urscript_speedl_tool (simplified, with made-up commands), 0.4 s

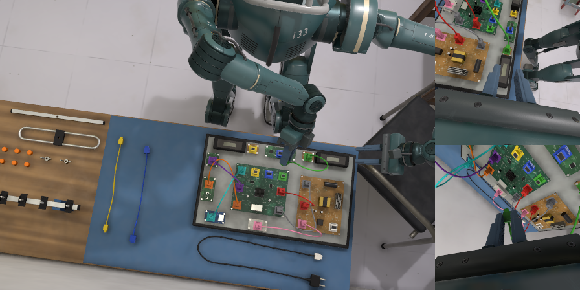R 205 1220 218, -20 76 -61, 63 58 52, 13. L 432 1261 237, -73 67 10, 14 0 99, 26. Base. Camera 1420, 1 98 21, 100 -1 0

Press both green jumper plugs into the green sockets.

right: speedl(in_tool([-0.004, 0.042, 0.058, -0.01, -0.14, 0.73]), a=5)
right: rq_move(255)
left: speedl(in_tool([0.000, 0.000, -0.001, 0.00, 0.02, 0.00]), a=5)
left: rq_move(195)
set_base([0.000, 0.000, 0.000])
